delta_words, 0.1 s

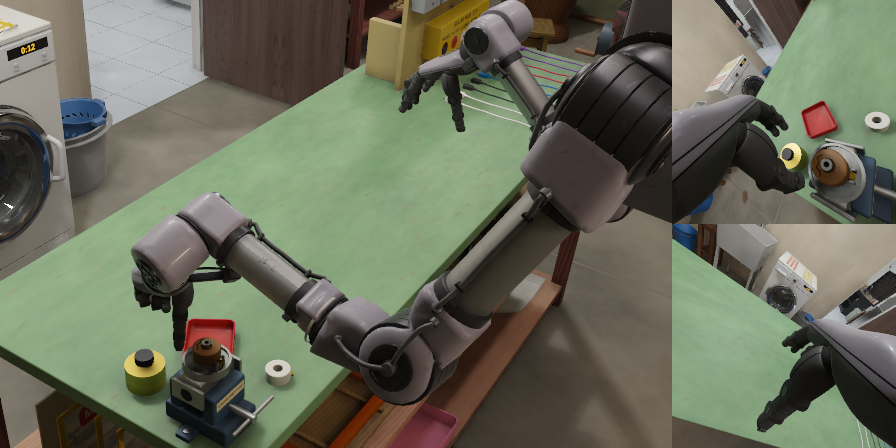R 221 699 1446, 0 100 0, -78 0 63, 96, tips 15 -12 123, 26 105 124, 5 106 125, -16 106 122, -40 102 103. L -179 830 986, -1 100 0, 25 0 -97, 68, tips 15 -5 125, 24 -88 125, 5 -88 125, -11 -40 66, -27 -38 60. Base. Camera 987, 4 55 84, 100 -6 0

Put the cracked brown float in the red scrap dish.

R right 0 L right 9 up 3 near 6 cw 9 tipright 1 close 1t500500500i500500500m500499500r500500500l500500500 B500500500
